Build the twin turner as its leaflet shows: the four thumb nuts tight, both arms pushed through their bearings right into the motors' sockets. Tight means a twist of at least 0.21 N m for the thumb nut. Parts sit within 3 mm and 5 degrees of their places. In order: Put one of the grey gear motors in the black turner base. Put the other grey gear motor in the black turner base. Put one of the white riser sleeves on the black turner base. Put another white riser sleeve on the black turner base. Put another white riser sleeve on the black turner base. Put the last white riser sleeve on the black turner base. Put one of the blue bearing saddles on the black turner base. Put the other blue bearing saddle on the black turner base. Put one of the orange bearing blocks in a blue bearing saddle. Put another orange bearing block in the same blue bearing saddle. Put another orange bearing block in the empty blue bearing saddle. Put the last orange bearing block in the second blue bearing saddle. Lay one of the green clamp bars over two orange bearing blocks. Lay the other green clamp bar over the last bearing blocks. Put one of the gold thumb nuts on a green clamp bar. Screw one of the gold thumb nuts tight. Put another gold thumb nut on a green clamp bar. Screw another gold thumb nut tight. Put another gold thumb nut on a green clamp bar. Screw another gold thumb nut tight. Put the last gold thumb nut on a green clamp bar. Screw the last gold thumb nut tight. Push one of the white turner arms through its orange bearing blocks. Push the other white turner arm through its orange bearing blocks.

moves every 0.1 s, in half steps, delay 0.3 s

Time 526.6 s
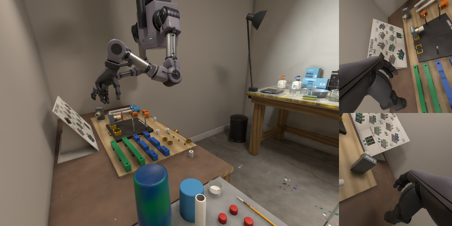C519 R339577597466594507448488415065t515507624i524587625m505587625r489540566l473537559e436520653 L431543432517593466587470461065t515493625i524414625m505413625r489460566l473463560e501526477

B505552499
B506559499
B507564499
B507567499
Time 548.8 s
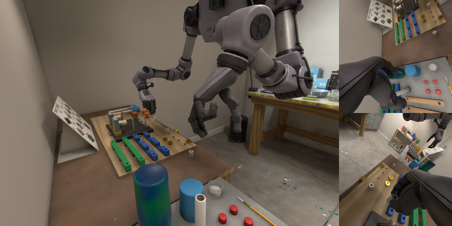C519 R466577486499600500554501416011t515535623i522561625m505561625r488543556l472540551e519526545 L528543338517593466587470461065t515493625i524414625m505413625r489460566l473463560e597526383

R487500506
R497500502
hold
hold
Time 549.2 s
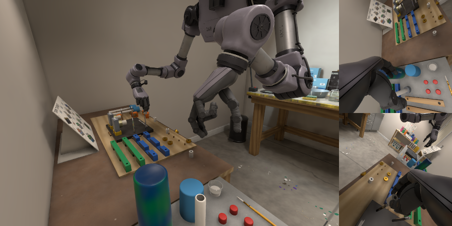C519 R457574490500600500554500416012t515534623i522561625m505560624r488543556l472540551e511522547 L528543338517592466587470461065t515493625i524414625m505413625r489460566l473463560e597526383

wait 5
R497502502496500501500
R495504503493500500500
R495504506493500500500
R498504504494498499500
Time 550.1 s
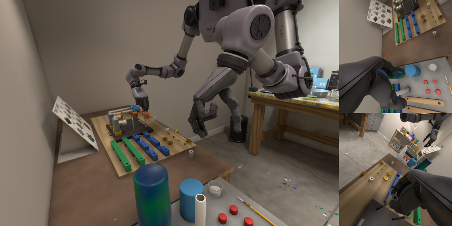C519 R457574490500600500554500416012t515534624i522561625m505560624r488543556l472540551e511522547 L528543338517592466587470461065t515493625i524414625m505413625r489460566l473463560e597526383

R499506503
R500508500
R499508498
R499508498
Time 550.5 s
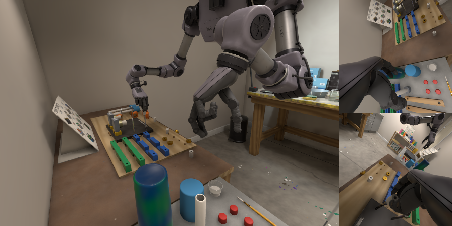C519 R456575491500600496554496416012t515534624i522561625m505560624r488543556l472540551e510521549 L528543338517592466587470461065t515493625i524414625m505413625r489460566l473463560e597526383

hold
hold
hold
hold
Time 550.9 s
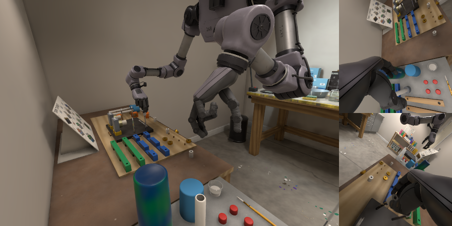C519 R456577491501600495554496416012t515534624i522561625m505560624r488543556l472540551e510521548 L528543338517592466587470461065t515493625i524414625m505413625r489460566l473463560e597526383

hold
R500508500
R500516500
R500516500
R500512500
R500512500
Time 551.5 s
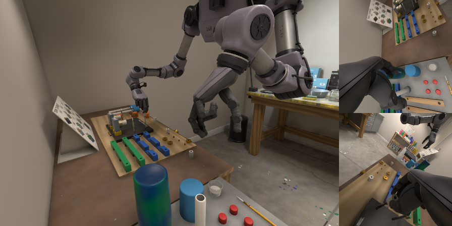C519 R456578491501600495554496416012t515534624i522561625m505560624r488543556l472540551e510521548 L528543338517592466587470461065t515493625i524414625m505413625r489460566l473463560e597526383

R500512500t503520492m500491495
Rt503519493m500491496
hold
hold
